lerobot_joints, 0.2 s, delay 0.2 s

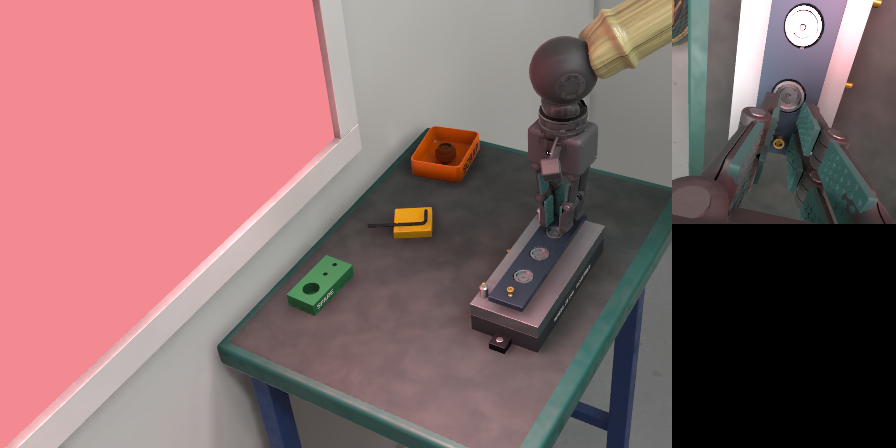R joints 142 20 39 102 138 62 131, 717 -75 889, -1 0 -100, 99 10 -1, 18. Torso joints 403. Camera 120 808 1746, 61 -48 -62, -69 -71 -13
{"j1.pos": 141.6, "j2.pos": 19.7, "j3.pos": 38.5, "j4.pos": 102.2, "j5.pos": 137.9, "j6.pos": 62.3, "j7.pos": 130.7, "grip.pos": 16, "t1.pos": 402.5}

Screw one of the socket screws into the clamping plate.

{"j1.pos": 139.7, "j2.pos": 22.5, "j3.pos": 42.0, "j4.pos": 102.9, "j5.pos": 133.8, "j6.pos": 64.6, "j7.pos": 115.7, "grip.pos": 16, "t1.pos": 402.5}
